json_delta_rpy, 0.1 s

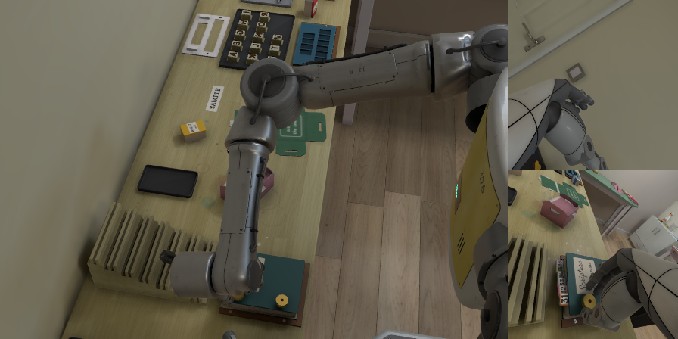R 493 31 55, 0 0 -100, -55 -84 0, 29, tips 15 28 134, 26 73 135, 7 74 135, -11 43 71. L 486 331 371, 79 -60 12, -61 -79 -2, 104, tips 9 10 133, 25 -112 135, 6 -113 135, -11 -113 131. Base. Camera 360 665 1176, 10 -64 -76, -98 -17 1

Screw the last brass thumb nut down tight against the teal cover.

{"right": {"position": {"x": -0.7, "y": 0.7, "z": 1.3}, "rotation": {"roll": 0.0, "pitch": 0.0, "yaw": 7.9}, "grip": 0.29}, "left": {"position": {"x": -0.2, "y": 0.3, "z": 0.0}}}
